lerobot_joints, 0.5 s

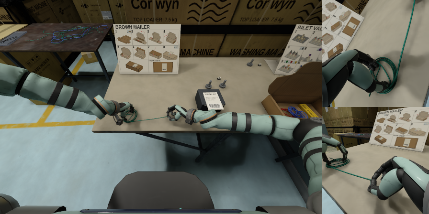R joints 51 55 -77 112 12 -20 119, 429 -33 906, -10 74 -67, 96 24 13, 0, tips 15 32 91, 16 42 92, 5 37 56. L joints 97 60 -125 118 29 -38 109, 447 173 892, 0 0 -100, -89 46 0, 41, tips 14 -12 104, 18 -66 105, 3 -65 105. Torso joints 295. Base. Head 0 49. Camera 107 0 1416, 60 0 -80, 0 -100 0
{"right_j1.pos": 51.4, "right_j2.pos": 55.1, "right_j3.pos": -77.2, "right_j4.pos": 111.9, "right_j5.pos": 11.6, "right_j6.pos": -19.7, "right_j7.pos": 119.3, "right_grip.pos": 0, "right_thumb_x.pos": 14.9, "right_thumb_y.pos": 32.3, "right_thumb_z.pos": 90.5, "right_index_x.pos": 16.2, "right_index_y.pos": 42.4, "right_index_z.pos": 92.1, "right_middle_x.pos": 5.4, "right_middle_y.pos": 37.3, "right_middle_z.pos": 55.8, "left_j1.pos": 97.1, "left_j2.pos": 59.6, "left_j3.pos": -125.3, "left_j4.pos": 118.0, "left_j5.pos": 29.2, "left_j6.pos": -37.6, "left_j7.pos": 109.1, "left_grip.pos": 51, "left_thumb_x.pos": 14.4, "left_thumb_y.pos": -11.8, "left_thumb_z.pos": 104.2, "left_index_x.pos": 17.6, "left_index_y.pos": -65.7, "left_index_z.pos": 105.2, "left_middle_x.pos": 3.4, "left_middle_y.pos": -65.3, "left_middle_z.pos": 105.1, "t1.pos": 295.1, "forward.pos": 0.0, "left.pos": 0.0, "turn_left.pos": 0.0, "pan.pos": 0.0, "tilt.pos": 48.8}

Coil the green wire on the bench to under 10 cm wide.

{"right_j1.pos": 48.3, "right_j2.pos": 51.2, "right_j3.pos": -74.2, "right_j4.pos": 110.1, "right_j5.pos": 5.4, "right_j6.pos": -19.4, "right_j7.pos": 121.7, "right_grip.pos": 0, "right_thumb_x.pos": 14.7, "right_thumb_y.pos": 36.1, "right_thumb_z.pos": 88.6, "right_index_x.pos": 17.0, "right_index_y.pos": 38.3, "right_index_z.pos": 89.1, "right_middle_x.pos": 5.4, "right_middle_y.pos": 37.3, "right_middle_z.pos": 55.9, "left_j1.pos": 100.1, "left_j2.pos": 53.6, "left_j3.pos": -131.5, "left_j4.pos": 93.6, "left_j5.pos": -13.1, "left_j6.pos": 34.6, "left_j7.pos": 63.8, "left_grip.pos": 51, "left_thumb_x.pos": 10.2, "left_thumb_y.pos": -12.8, "left_thumb_z.pos": 105.1, "left_index_x.pos": 17.8, "left_index_y.pos": -66.1, "left_index_z.pos": 105.3, "left_middle_x.pos": 3.5, "left_middle_y.pos": -66.2, "left_middle_z.pos": 105.9, "t1.pos": 294.0, "forward.pos": -0.1, "left.pos": 0.1, "turn_left.pos": 0.0, "pan.pos": 0.0, "tilt.pos": 48.8}
